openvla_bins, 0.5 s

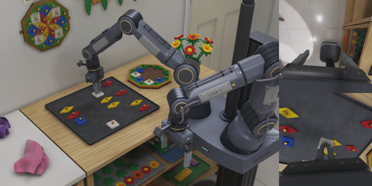R -221 -14 2018, 10 86 50, 42 -49 76, 11. L 124 212 1330, 0 83 55, -59 -45 67, 110. Base. Camera 1189, 0 -83 -55

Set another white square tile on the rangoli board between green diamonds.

198 89 184 128 128 128 17 128 128 128 128 128 128 255 128 128 128
